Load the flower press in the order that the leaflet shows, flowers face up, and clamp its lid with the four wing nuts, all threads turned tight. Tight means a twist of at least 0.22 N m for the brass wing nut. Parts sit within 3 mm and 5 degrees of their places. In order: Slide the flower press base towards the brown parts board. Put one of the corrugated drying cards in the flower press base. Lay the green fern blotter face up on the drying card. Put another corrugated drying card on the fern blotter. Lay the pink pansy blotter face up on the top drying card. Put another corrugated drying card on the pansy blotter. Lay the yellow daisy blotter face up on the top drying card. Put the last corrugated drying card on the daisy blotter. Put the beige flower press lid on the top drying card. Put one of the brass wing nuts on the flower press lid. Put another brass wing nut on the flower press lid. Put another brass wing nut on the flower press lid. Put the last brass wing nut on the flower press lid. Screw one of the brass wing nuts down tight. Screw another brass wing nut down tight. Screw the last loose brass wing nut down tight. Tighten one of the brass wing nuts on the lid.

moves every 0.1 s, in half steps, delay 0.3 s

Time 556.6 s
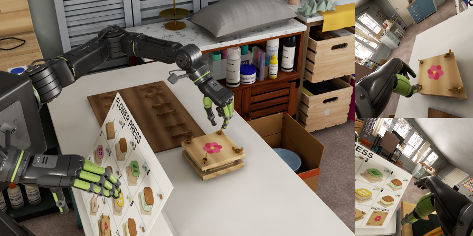C533 R456651419543590503590457505096t515488623i521606624m504607625r487607622l472605602e352621370 L527691535506600494432508573010t515471624i515435625m507456574r490460566l479461559e450649604

L468504418507546502500e543480454
L474512435505536503500
L482512460503522501500
L489510480501510502500
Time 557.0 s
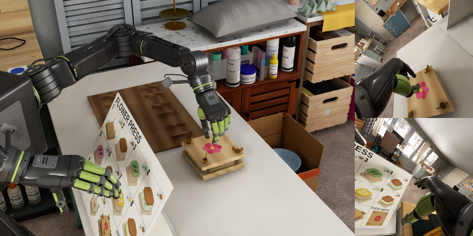C533 R456651419543590503590457505096t515488623i521606624m504607625r487607622l472605602e352620370 L520691517502600498460502592010t515471624i515435625m507456574r490460566l479461559e460644594

hold
hold
hold
hold
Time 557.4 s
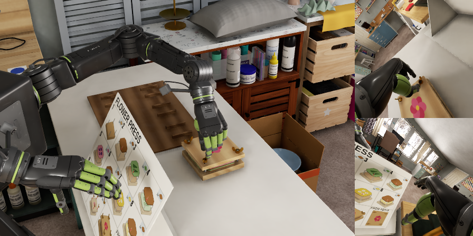C533 R456651419543590503590457505096t515488623i521606624m504607625r487607622l472605602e352620370 L517694510500600500474500597010t515471624i515435625m507456574r490460566l479461559e464644590

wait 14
L497498499
hold
hold
hold
hold
L496514499
L494528500501508497500
L496522501502538499500
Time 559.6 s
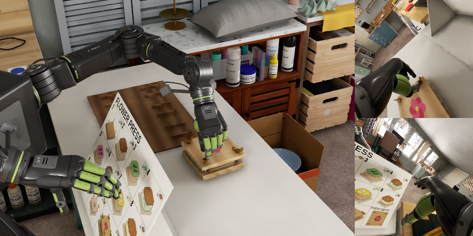C533 R456651419543590503590457505096t515488623i521606624m504607625r487607622l472605602e352620370 L517694510500600500474500596010t515471624i515435625m507456574r490460566l479461559e464644590

L498508501502572499500
L500500500500590500500
L500500500501594502500
L500498500503594501500
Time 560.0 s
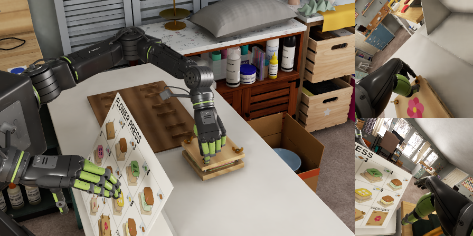C533 R456651419543590503590457505096t515488623i521606624m504607625r487607622l472605602e352620370 L517698510500600501493499600010t515471624i515435626m507456574r490460566l479461559e467646587

L499496498502584499500
L497490499500542500500
L498482501500494500500t498499500
L499476503502472499500
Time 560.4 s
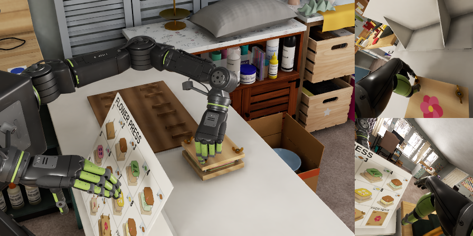C533 R456651419543590503590457505096t515488623i521606624m504607625r487607622l472605602e352620370 L517699510500600500557500582011t516472624i515435626m507456574r490460566l479461559e476649571

L498476501500470500500t498499500
L498484501500480500500t499500500
Lt501500500
Lt501500500
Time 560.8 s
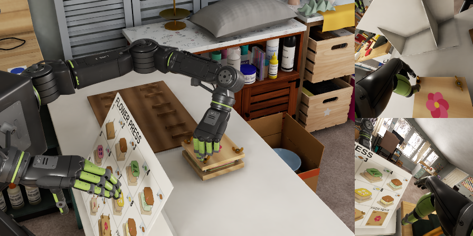C533 R456651419543590503590457505096t515488623i521606624m504607625r487607622l472605602e352620370 L517695510500600500556500583010t515471624i515435626m507456574r490460566l479461559e474648574

hold
hold
hold
hold
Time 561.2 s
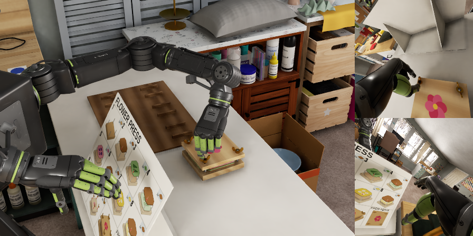C533 R456651419543590503590457505096t515488623i521606624m504607625r487607622l472605602e352620370 L517694510500600500551500586010t515471624i515435626m507456574r490460566l479461559e474647575

L497498499499490498500e493490511
L497498499499474498500
L498496501500454500500
L498498501500436500500
L496498501497420499500
L496496501497414499500
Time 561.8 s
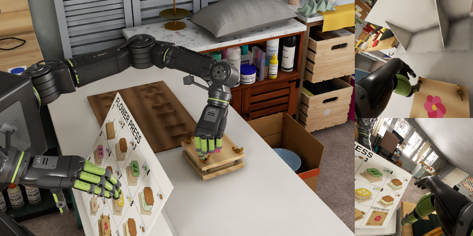C533 R456651419543590503590457505096t515488623i521606624m504607625r487607622l472605602e352621370 L517694509500600500539500592010t515471624i515435626m507456574r490460566l479461559e471646579

L496496499497414499500e466490543
L497498497498416501500
L497496497498420501500
L497496497500422500500
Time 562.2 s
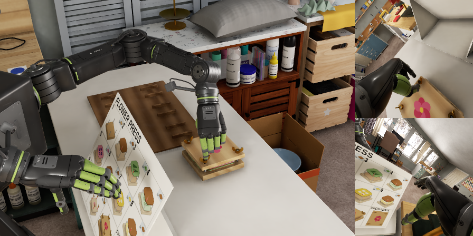C533 R456651419543590503590457505096t515488623i521606624m504607625r487607622l472605602e352621370 L517694510500600501473500596010t515471624i515435626m507456574r490460566l479461559e463645591

L497496497500420500500
L497498499500416500500
L497498499500412500500e521478470
L497498499499410498500
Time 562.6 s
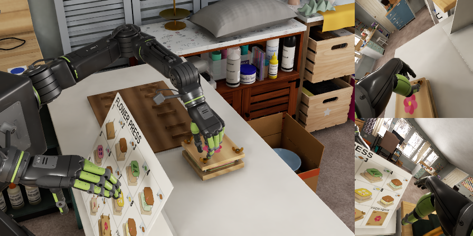C533 R456651419543590503590457505096t515488623i521606624m504607625r487607622l472605602e352621370 L516694509500600500424500565010t515471624i515435626m507456574r490460566l479461559e461643593

L499496498499408498500
L500498500502408499500e540472430
L500496500503408501500
L498496501501408502500
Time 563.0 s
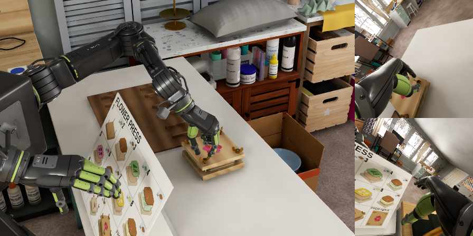C533 R456651419543590503590457505096t515488623i521606624m504607625r487607622l472605602e352620370 L516694509501600499400501504010t515471624i515435626m507456574r490460566l479461559e467639585

L498498501500412500500e532488420
L498498501502418499500
L498498501503434501500
L496498501501456502500e510494461
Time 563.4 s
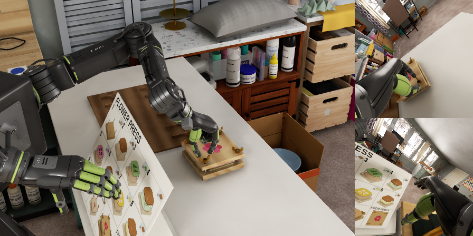C533 R456651419543590503590457505096t515488623i521606624m504607625r487607622l472605602e352621370 L516694509501600499414500448010t515471624i515435626m507456574r490460566l479461559e474635569

L496498501500474500500
hold
hold
hold
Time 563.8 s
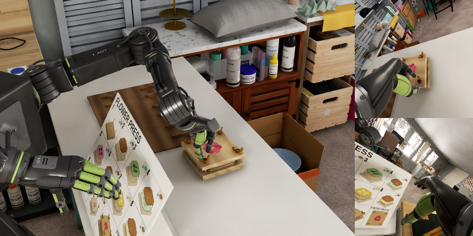C533 R456651419543590503590457505096t515488623i521606624m504607625r487607622l472605602e352621370 L516694509501600500445501417010t515471624i515435626m507456574r490460566l479461559e477634560

hold
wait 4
L501516504
L504530505499508503500
L504524505499546503500e491502535
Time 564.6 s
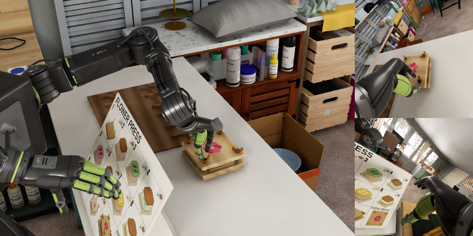C533 R456651419543590503590457505096t515488623i521606624m504607625r487607622l472605602e352621370 L516694509501600500445501416010t515471624i515435626m507456574r490460566l479461559e477634560

L499508503500588500500e477496569
L496500499500608500500e468506591
L496500499498612501500
L497500499498612501500e454524596
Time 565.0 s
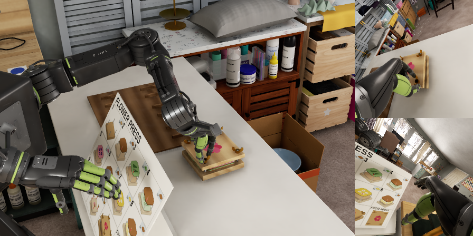C533 R456651419543590504590457505096t515488623i521606624m504607625r487607622l472605602e352621370 L517699510499600500428500431010t515471624i515435626m507456574r490460566l479461559e475635567

L497500499498610501500
L497498499497600499500t499500500i500502499
L497498499497590499500
L496498499499582498500
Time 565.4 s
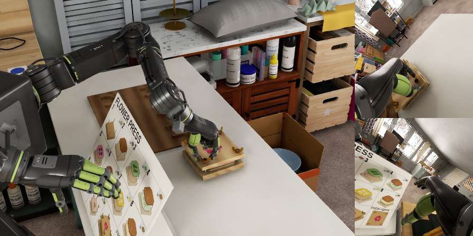C533 R456651419543590503590457505096t515488623i521606624m504607625r487607622l472605602e352620370 L517699510499600501401499516010t515471624i515434626m507456574r490460566l479461559e466640586

L498498501500578500500i500502500e488504515
L498498501500576500500
L498496501499576498500
L498498501499578498500e513526489
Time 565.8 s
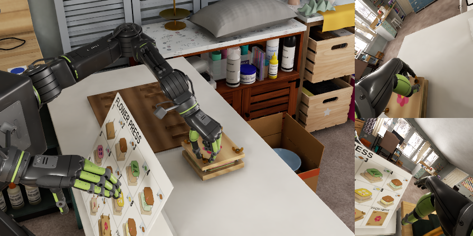C533 R456651419543590503590457505096t515488623i521606624m504607625r487607622l472605602e352621370 L517699510499600501430499571010t515471624i515435625m507456574r490460566l479461559e461643593

L498498501500580500500
L499500503500586500500i501502500
L498498501500596500500
L498498501500606500500
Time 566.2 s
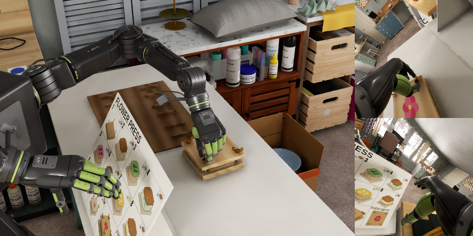C533 R456651419543590503590457505096t515488623i521606624m504607625r487607622l472605602e352620370 L517699510500600500480500598010t515471624i515435625m507456574r490460566l479461559e464647590

L498498501502610499500e552502404
L497494499500570500500i500503499
L498486501502484499500
L497480503502416499500i500501500
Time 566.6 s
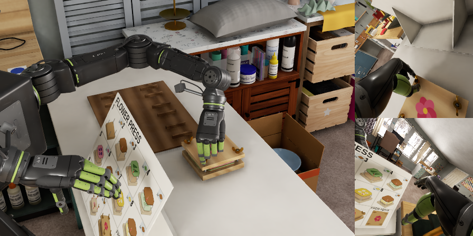C533 R456651419543590503590457505096t515488623i521606624m504607625r487607622l472605602e352620370 L517699510500600499544501590010t515471624i516435626m507456574r490460566l479461559e474649575

L497476503499394498500i499499500e449486587
L498478501497396499500i499498500e452480571
L499486496497406499500e459484554
L498494494497414499500i500499500e469488538
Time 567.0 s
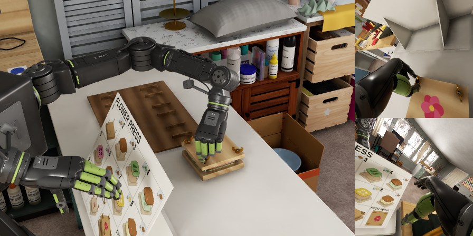C533 R456651419543590503590457505096t515488623i521606624m504607625r487607622l472605602e352620370 L517697510500600501526499597009t515471624i516437625m507456574r490460566l479461559e469647584

L497498497498418501500
L496496499500420500500
L496496499500420500500
L497496499500418500500e505478490
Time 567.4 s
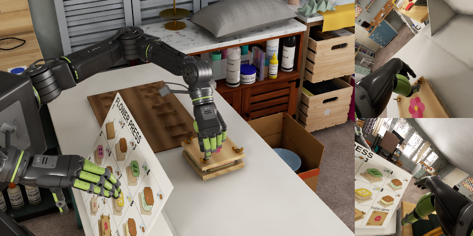C533 R456651419543590503590457505096t515488623i521606624m504607625r487607622l472605602e352620370 L517695510500600500452500588010t515471624i515436625m507456574r490460566l479461559e462644593

L499498498500416500500
L501496497500410500500
L499498498500400500500e537470441
L500498500502392499500
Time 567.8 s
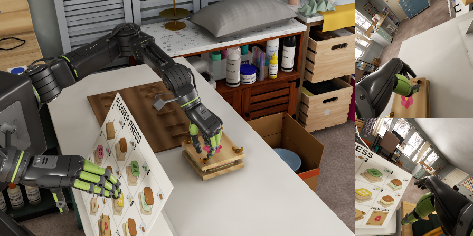C533 R456651419543590503590457505096t515488623i521606624m504607625r487607622l472605602e352620370 L516695510499600500414499551010t515471624i515436625m507456574r490460566l479461559e462641591

L501496502502388499500e546466404
L500498500503386501500
L500496500503386501500
L498498501503400501500e528494414
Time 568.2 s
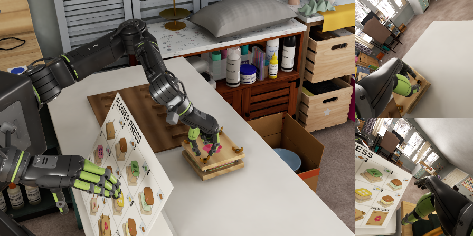C533 R456651419543590503590457505096t515488623i521606624m504607625r487607622l472605602e352620370 L517695510500600499405500469010t515471624i515436625m507456574r490460566l479461559e471635576

L496498501503442501500
hold
L496498501500498500500
hold
